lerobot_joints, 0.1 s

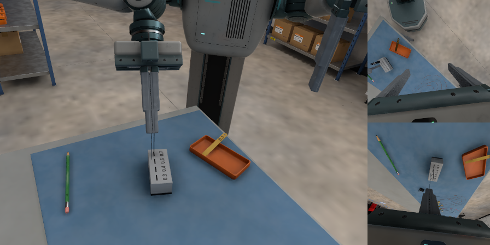R joints 102 41 -96 120 63 -69 69, 666 -123 136, 60 20 -78, -31 95 1, 0. L joints 120 32 -103 80 114 -98 47, 656 218 270, 0 0 -100, 0 100 0, 128. Torso joints 620. Camera 1092 -27 468, -81 -7 -59, -14 99 8
{"right_j1.pos": 102.2, "right_j2.pos": 41.1, "right_j3.pos": -96.5, "right_j4.pos": 120.2, "right_j5.pos": 62.6, "right_j6.pos": -69.1, "right_j7.pos": 68.6, "right_grip.pos": 0, "left_j1.pos": 120.3, "left_j2.pos": 32.0, "left_j3.pos": -102.6, "left_j4.pos": 79.7, "left_j5.pos": 114.3, "left_j6.pos": -98.4, "left_j7.pos": 46.7, "left_grip.pos": 100, "t1.pos": 620.1}

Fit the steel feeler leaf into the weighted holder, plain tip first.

{"right_j1.pos": 102.9, "right_j2.pos": 40.9, "right_j3.pos": -97.2, "right_j4.pos": 120.2, "right_j5.pos": 62.8, "right_j6.pos": -68.6, "right_j7.pos": 68.9, "right_grip.pos": 0, "left_j1.pos": 120.3, "left_j2.pos": 32.0, "left_j3.pos": -102.6, "left_j4.pos": 79.7, "left_j5.pos": 114.3, "left_j6.pos": -98.4, "left_j7.pos": 46.7, "left_grip.pos": 100, "t1.pos": 620.0}
